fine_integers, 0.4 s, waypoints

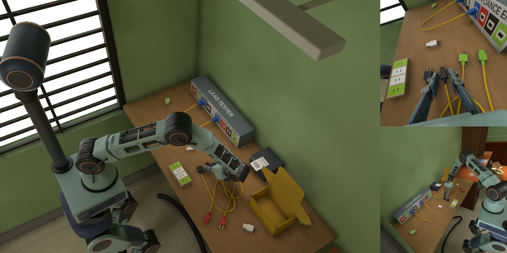R 514 -116 29, 2 67 -74, 100 -3 0, 31. Base. Camera -63 -806 1378, 35 54 -76, 85 -53 1
51354,-11564,2911,-18242,-17676,-7010,3071,0,0,0

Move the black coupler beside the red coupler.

51361,-11565,2198,-18193,-17832,-6920,3071,-19,-2,1
